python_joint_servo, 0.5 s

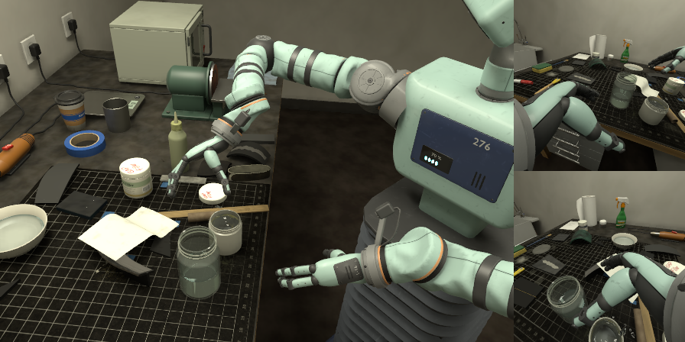R joints 44 88 -34 126 -146 68 -77, 509 -284 177, 40 57 -71, 74 -67 -12, 81, tips 13 -15 101, 18 93 102, 4 94 103. L joints 91 52 -90 121 34 -38 150, 445 -52 136, -11 -77 -62, -99 14 0, 81, tips 13 10 103, 18 -89 104, 4 -89 105. Torso joints 274. Camera 830 256 687, -53 -61 -59, -77 64 3
right.servo_j([0.766, 1.533, -0.592, 2.204, -2.556, 1.195, -1.352])
right.gripper.move(0.081)
right.move_thumb(0.013, -0.015, 0.101)
right.move_index(0.018, 0.093, 0.102)
right.move_middle(0.004, 0.094, 0.103)
left.servo_j([1.584, 0.911, -1.579, 2.113, 0.591, -0.667, 2.624])
left.gripper.move(0.081)
left.move_thumb(0.013, 0.010, 0.103)
left.move_index(0.018, -0.089, 0.104)
left.move_middle(0.004, -0.089, 0.105)
torso.move(0.274)

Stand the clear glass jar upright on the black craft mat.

right.servo_j([1.066, 1.452, -0.786, 2.313, -2.826, 1.861, -1.260])
right.gripper.move(0.080)
left.gripper.move(0.080)
left.move_thumb(0.013, 0.011, 0.103)
left.move_index(0.018, -0.089, 0.105)
